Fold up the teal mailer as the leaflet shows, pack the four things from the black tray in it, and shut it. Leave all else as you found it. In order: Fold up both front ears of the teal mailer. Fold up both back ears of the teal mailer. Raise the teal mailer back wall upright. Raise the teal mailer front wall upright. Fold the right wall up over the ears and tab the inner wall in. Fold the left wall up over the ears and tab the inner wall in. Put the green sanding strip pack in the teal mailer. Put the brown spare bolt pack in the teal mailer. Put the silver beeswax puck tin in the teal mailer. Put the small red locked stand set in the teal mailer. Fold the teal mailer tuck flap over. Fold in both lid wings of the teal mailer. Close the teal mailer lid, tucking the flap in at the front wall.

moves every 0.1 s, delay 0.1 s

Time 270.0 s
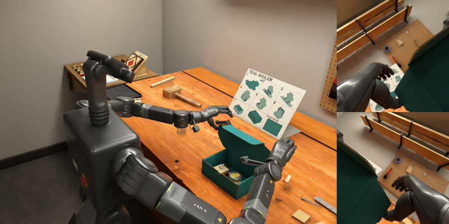C527 R611682513544565562537424553070t513505624i521589625m504590626r487590621l472591609e544675401 L564682579573564522438576481071t514496625i521410626m504410625r488410622l473411609e441670598

R483497496500494500500 L489498487500506500500
R482497497500494500500 L489497486500506500500t503500500
R480496499501493500500t504501500 L490496483500507500500t504499500e494496504
R478496501501493500500 L491496480499507499500t506498500e496496503
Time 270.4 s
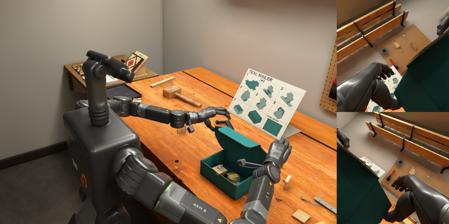C527 R606681512540565565533424556072t511502624i521589625m504590626r487590621l472591609e544671397 L561682575574565518437576486072t511497624i521410626m504410625r488410622l473411609e439670599

R476494504501492501500t508503501 L493494478499508499500t508497501e499496502
R477487509501492501500t511504501 L498488477499508499500t511495501
R480482514501492501500t514505502 L503483478499508500500t513495501
R483486512500493500500t510506501 L503485480499507500500t510494501
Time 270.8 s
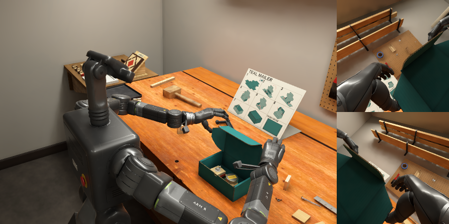C527 R597679513533564569527424559073t514501624i521589625m504590626r487590621l472591609e545664394 L559679566576564509436577493073t514498624i521410626m504410625r488410622l473411609e439667600

R483493509500493500500t506505501 L501492480499507500500t506495501
R481497508500494500500t504504500 L500497480500506499500
R481497510501496500500t503504500 L501498480500504499500t502496500
R483498512t502504500 L503499481500502500500
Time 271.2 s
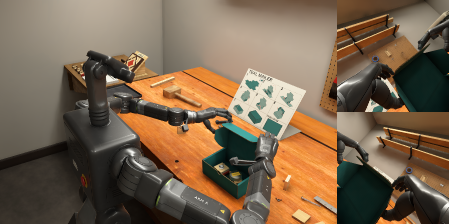C527 R591676516527565572521424561070t519504625i521589625m504590626r487590621l472591609e546660394 L560676559577564502436577499070t519496625i521410626m504410625r488410622l473411609e441666600

R485500514t501504500 L506500481t501497500
R487501516t500503500 L509501483t500497500e516502492
R490501515t500503500 L509502486t500498500e514502493
R499500501t500502500 L500500501t500498500e501499500
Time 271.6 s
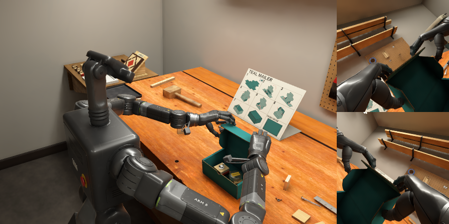C527 R586677521526564572521423561069t517505624i521590625m504590626r487590621l472591609e546666398 L563677552576565501435576499070t517495624i521410626m504410625r488410622l473411609e447667597

R510499486 L490499517e485498508
R522499481500502500500t500501500 L490498530500497499500e480497510
R526499488500504500500t499500500 L497499531499496499500t499500500
R520503499500501500500 L506504519499499500500
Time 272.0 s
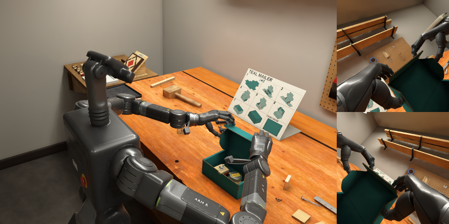C527 R589677518526564572521423560068t517507624i521590625m504590626r487590621l472591609e546663396 L562677556577564502436577499069t517494624i521410626m504410625r488410622l473411609e443667599

R507508508500498500500t499499500 L510509505500502500500t499501500
R496509514500497500500t499498500 L511510491500503500500
R491509514 L509508487t500502500
R492505510 L504503489
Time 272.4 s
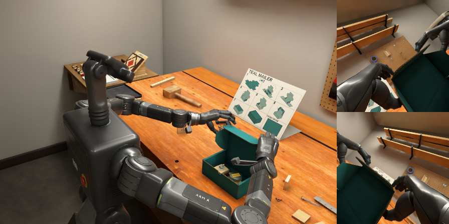C527 R594679520526564572521423561069t515506624i521590625m504590626r487590621l472591609e548661399 L565680560577564501436577499069t515495624i521410626m504410625r488410622l473411609e443668598

R495501504 L501501495
hold
Rt502499501
Lt502501501
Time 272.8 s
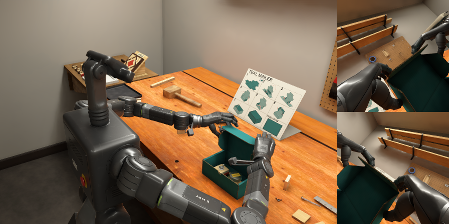C527 R592681522526564572521423561070t514504624i521590625m504590626r487590621l472591609e548664400 L566681558577564501436577499071t514496624i521410626m504410625r488410622l473411609e445669597

R498500500 L498500499t503501501
R497502499500499500500t503500500 L496502497500499500500
R494503496 L492503494
R489503493500499500500 L488503491t503499500
R485503490 L484502489
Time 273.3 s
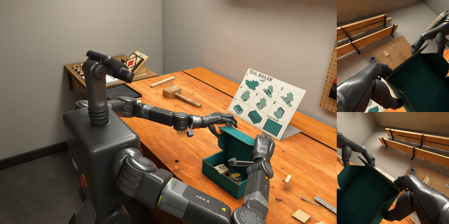C527 R591682521525564572520424561071t514504625i521590625m504590626r487590621l472591609e547664400 L565682557576565502435576498071t514496625i521410626m504410625r488410622l473411609e445670597

R482503488t502501500 L482503488
R481505488 L482505488t504499500e493506501
R482507489t503501499 L483508489e494506500
R483511491 L484510490
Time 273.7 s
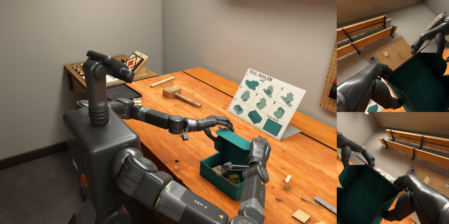C527 R586683517525564572520423561070t515504625i521590625m504590626r487590621l472591609e544667394 L560684553576564502436576499070t514496625i521410626m504410625r488410622l473411609e442673597

R484512491 L484512489
R485513491 L485513490t503501499
R486513491 L486513491
R487513492t502500501 L487513492i500501500
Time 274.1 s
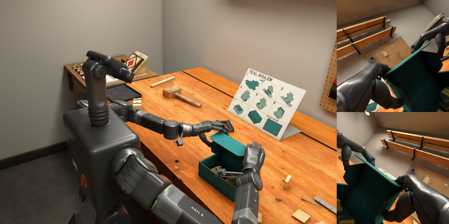C527 R579688513525564572520423561071t516505624i521591625m504590626r487590621l472591609e538674389 L553689548576564502436577498071t516496624i521410625m504410625r488410622l473411609e438677596

R487514493i500498501 L488514493t501500500
R488514493t501500501 L488514493
R489515494i500497501 L488514493i500501500
R491512495t501500500i500497500 L491511495t500500501
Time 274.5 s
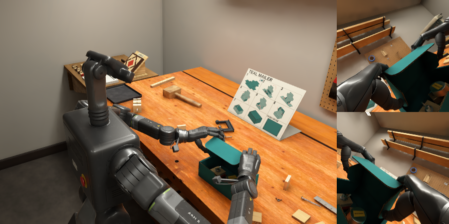C527 R576693510525564572520423561071t516504624i521591626m504590626r487590621l472591609e535677387 L550694545576564502436576498071t516496624i521410625m504410625r488410622l473411609e436681595

Ri499500500r500498500l500499500 L495507497e498503499
Rt500505500i500499500m500498500r500496500l500497501
R500500501t500510500i500497500
Ri500497500
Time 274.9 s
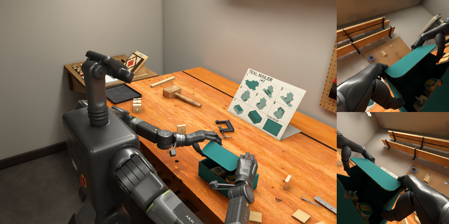C527 R573696508525564573520423561070t516504624i521590626m504589626r487588621l473588610e532680386 L547697543577564502436577498071t515496625i521411625m504410625r488410622l473411609e435683594

Rt500507500i500497500m500497500r500497500l500499499
Ri500497500m500496500r500496500l500497499
Rt500501500r500496500l500497499 L499499501t500499500
Ri500498500m500499500 L496493506
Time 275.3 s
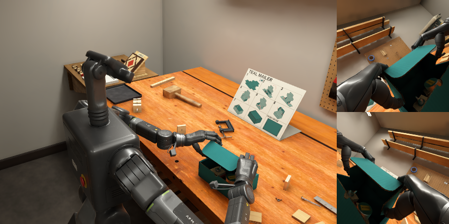C527 R573697508525564573520423561061t515511625i521588625m504586626r487584621l473585610e532679386 L547697543576564502436576498071t515496625i521411625m504410625r488410622l473411609e435683594

Rt500499500i500499500 L492484511
L490471513t500500499
Rt501499500i500499500 L490462510e495474514
Rt501499500 L491453505e501469514
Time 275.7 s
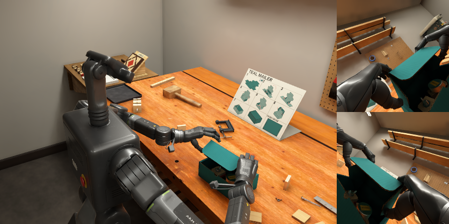C527 R574696508525564572520423561061t514510625i521588625m504585626r487582621l472583609e532679386 L545690547576564502436576498070t515495624i521411625m504410625r488410622l473411609e432677598

L493447501e506466512
Rt501499500 L496451497500499503500t500500501e512467508
L499460493499498506500e519466504
L503476489499497511500e526471499
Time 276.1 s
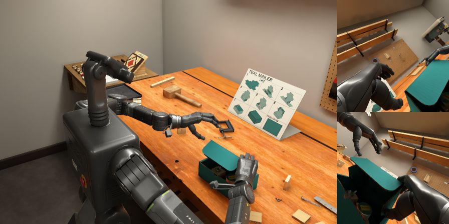C527 R574696508525564572520424561062t514509624i521588625m504585626r487582621l472583609e532679386 L543672547575566502434575498071t515496624i521411625m504410625r488410622l473411609e436664602

L506490487498496515500e532474494
Rt501499500i500499500 L509499484498495518500e537476490
Rm500501500 L510503484498494519500
L510503483498494519500
